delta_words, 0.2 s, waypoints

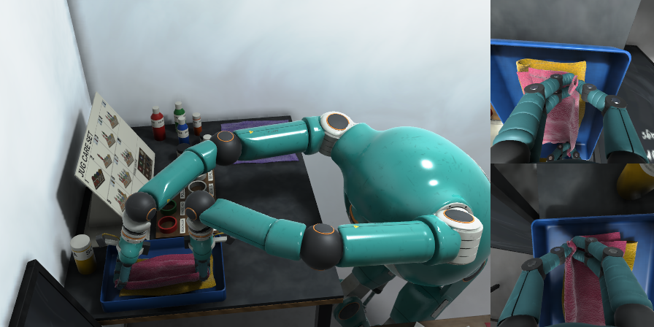R -343 1065 893, -32 93 -16, -13 13 98, 0, tips 0 -9 146, 12 9 147, -12 8 146. L -137 1068 918, -5 100 1, 11 1 -99, 0, tips 0 11 145, 12 -4 146, -12 -5 146. Base. Camera 1110, -2 61 79, 100 3 0

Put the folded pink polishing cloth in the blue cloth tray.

R right 1 down 4 near 2 tipleft 1t500517492i500487494m500488495 L down 5 near 3 tipaway 0t500486493i500509496m500511495
